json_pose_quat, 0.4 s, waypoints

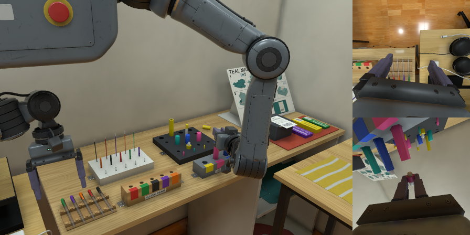R 131 -559 155, 97 -19 -14, 20 97 11, 19. L -12 -12 170, -24 -6 -97, 4 100 -7, 94. Base. Camera -661 -22 624, 83 -38 -40, -41 -91 2
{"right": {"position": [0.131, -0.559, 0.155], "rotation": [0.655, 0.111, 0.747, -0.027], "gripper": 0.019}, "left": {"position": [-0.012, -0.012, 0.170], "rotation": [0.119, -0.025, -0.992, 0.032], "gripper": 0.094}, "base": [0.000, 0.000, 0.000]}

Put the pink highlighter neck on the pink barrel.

{"right": {"position": [0.127, -0.554, 0.130], "rotation": [0.704, 0.066, 0.704, -0.067], "gripper": 0.009}, "left": {"position": [-0.011, -0.013, 0.170], "rotation": [0.118, -0.025, -0.992, 0.032]}}
